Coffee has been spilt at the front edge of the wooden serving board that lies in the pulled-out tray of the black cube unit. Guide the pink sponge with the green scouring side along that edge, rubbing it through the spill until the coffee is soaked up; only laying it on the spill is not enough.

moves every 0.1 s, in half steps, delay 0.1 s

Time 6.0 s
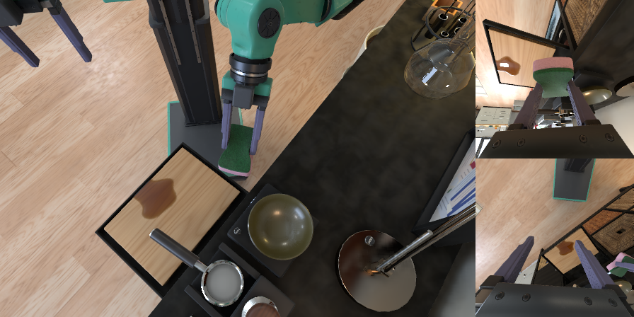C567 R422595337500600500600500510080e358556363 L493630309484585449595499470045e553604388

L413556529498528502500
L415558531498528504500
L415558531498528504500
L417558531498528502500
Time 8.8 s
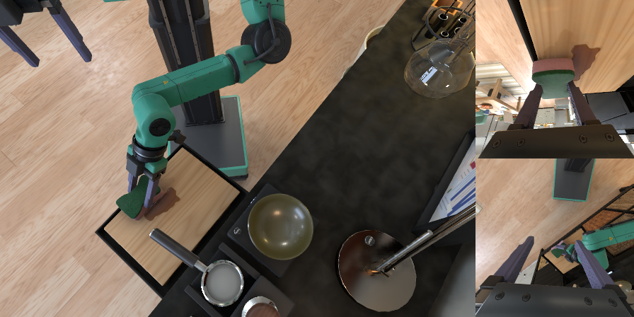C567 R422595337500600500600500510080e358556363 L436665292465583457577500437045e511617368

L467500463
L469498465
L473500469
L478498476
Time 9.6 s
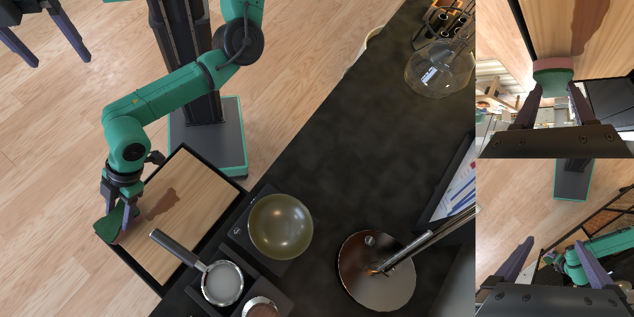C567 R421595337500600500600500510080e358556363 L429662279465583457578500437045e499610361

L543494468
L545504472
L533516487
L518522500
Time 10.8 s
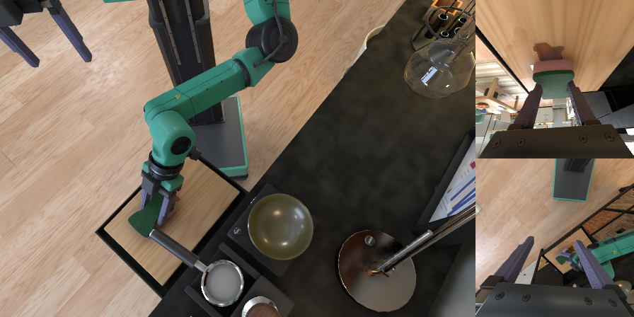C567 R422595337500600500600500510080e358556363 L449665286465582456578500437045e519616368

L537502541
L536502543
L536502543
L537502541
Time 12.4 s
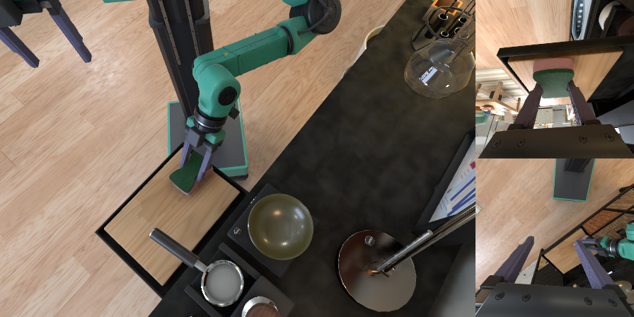C567 R422595337500600500599500510080e358556363 L470660309465583456578500437045e544615388

L544420498502486498500
L561420493502478498500
L573420490502470498500e532462501
L579422489504466498500e530460499
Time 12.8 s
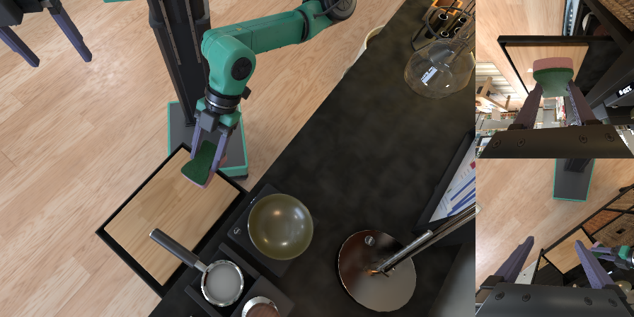C567 R422595337500600500600500510080e358556363 L483642308473583452587500451045e550608388

L581426489504466498500
L587434492504464498500
L595442494502462498500
L600456501500462500500
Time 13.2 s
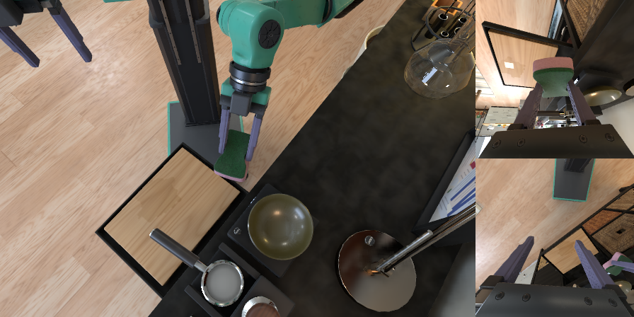C567 R422595337500600500600500510080e358556363 L502628306488585448597500476045e557599390

L606470505500462500500
L608486509500462500500
L609498514500462500500
L611506516498464498500
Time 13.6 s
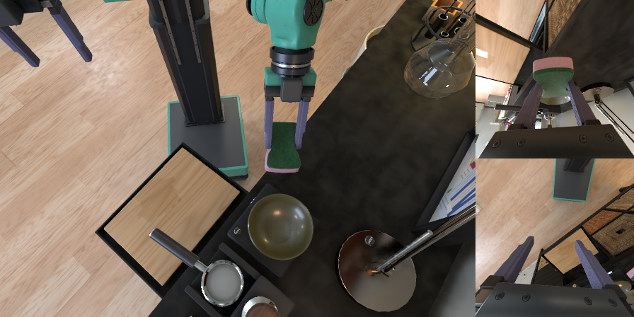C567 R422595337500600500600500510080e358556363 L526624309502585447600501505045e564588402

L611510518498464498500
L609512520498464500500
L609510520498466500500e501396538
Re500494502 L609508520498466498500
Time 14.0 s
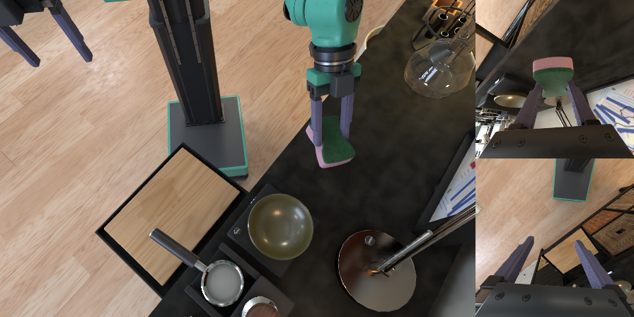C567 R422595337500600500600500510080e358556363 L551627313517584448595500532045e567565413

L609512522498464498500
L598522523498468498500
L582532523498474498500
L554538521500482498500
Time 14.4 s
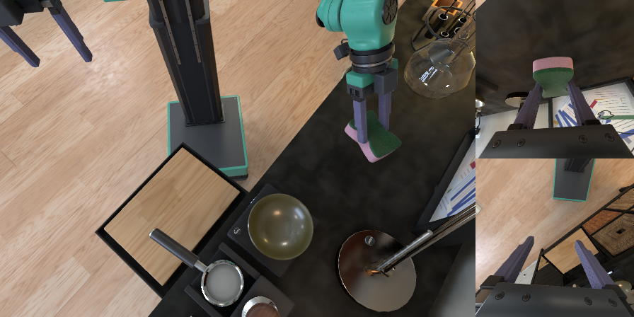C567 R422595337500600500600500510080e358556363 L572632318530583452584500554045e565558416

L529538517500490500500
L511530513500494500500
L505520510
L501510508
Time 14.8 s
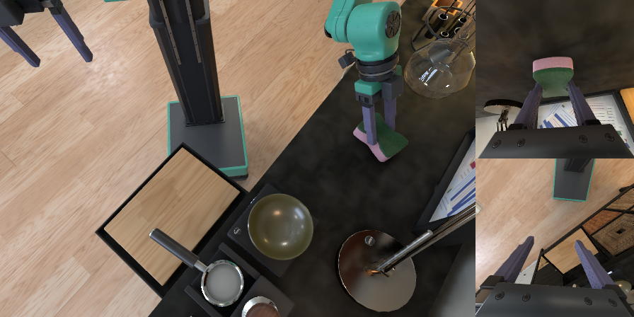C567 R422595337500600500600500510080e358556363 L577639320533583454581500558045e566560415

L498504504
hold
hold
L500500502500500500535
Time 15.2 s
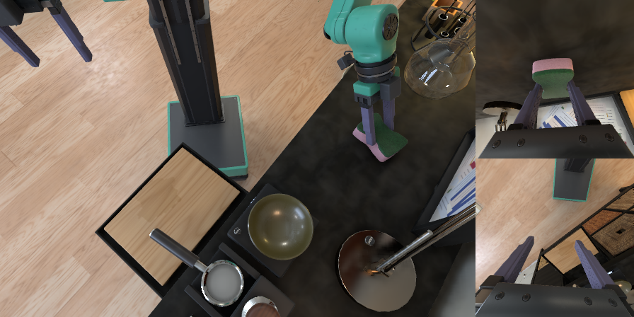C567 R422595337500600500600500510080e358556363 L577640321533583454581500558045e566560415

hold
hold
hold
L498494502
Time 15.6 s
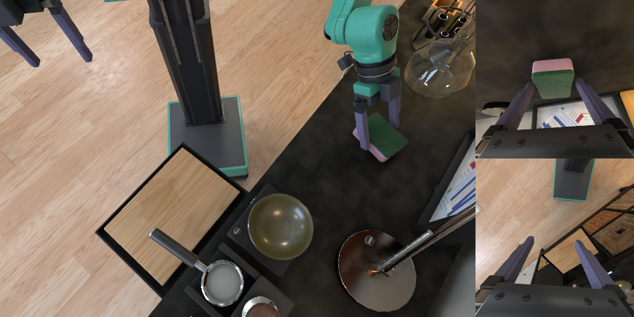C567 R422595337500600500600500510080e358556363 L577640321533583455581500558080e566560415

L496480504
L495464508
L495446510
L491432511
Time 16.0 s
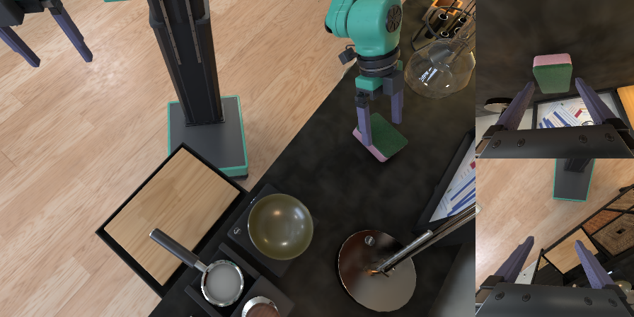C567 R422595337500600500600500510080e358556363 L576633321533583454581500558080e564555417

L489430513
L491432509
L493446507
L494464505
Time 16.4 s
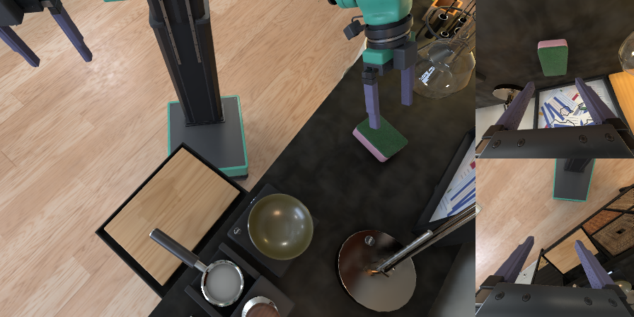C567 R422595337500600500600500510080e358556363 L574619323533583454581500558080e561547422

L498482504
hold
hold
hold
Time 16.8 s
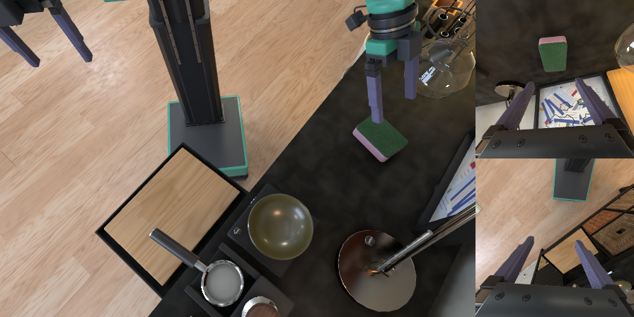C567 R422595337500600500600500510080e358556363 L574617323533583454581500558080e560546422

hold
hold
hold
hold
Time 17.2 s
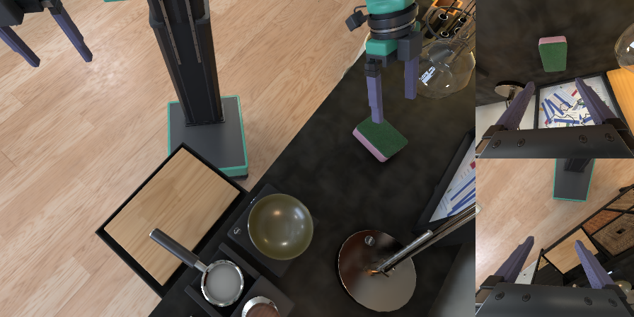C567 R422595337500600500600500510080e358556363 L574617324533583454581500558080e560546422

hold
hold
hold
hold
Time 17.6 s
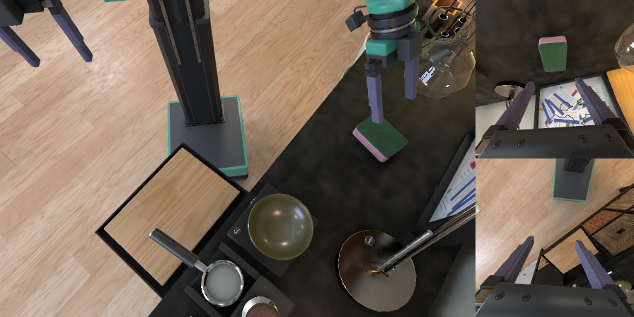C567 R422595337500600500600500510080e358556363 L574617323533583454581500558080e560546422

hold
hold
hold
hold
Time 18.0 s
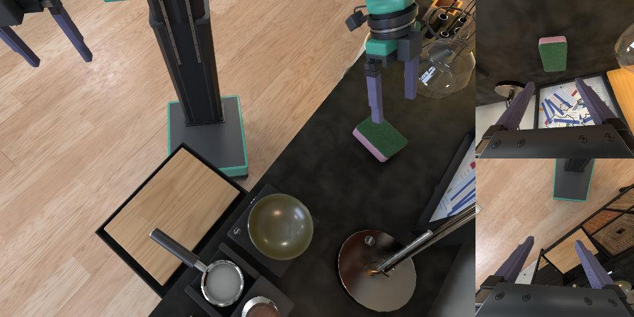C567 R422595337500600500600500510080e358556363 L574617323533583454581500558080e560546422

done
